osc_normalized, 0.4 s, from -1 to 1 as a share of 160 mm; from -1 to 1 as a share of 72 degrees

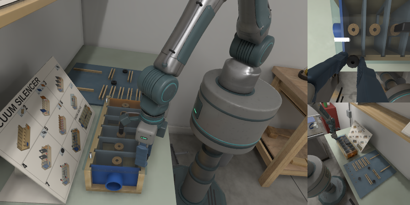R 363 402 127, 1 0 -100, -15 -99 0, 30. Base. Camera 354 820 621, 2 -81 -58, -98 -12 14

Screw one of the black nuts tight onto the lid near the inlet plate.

[-0.054, 0.048, -0.002, 0.002, 0.001, -0.687, 0.55, 0.000, 0.000, 0.000]
